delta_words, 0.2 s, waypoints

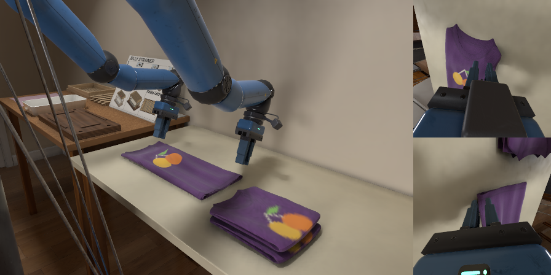R 117 381 858, -25 91 -32, -57 -41 -71, 18. L -176 382 1092, -25 91 -32, 57 41 71, 19. Base. Camera 1199, 0 34 94, 100 -1 0

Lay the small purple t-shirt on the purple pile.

R right 0 L down 1 B483431564
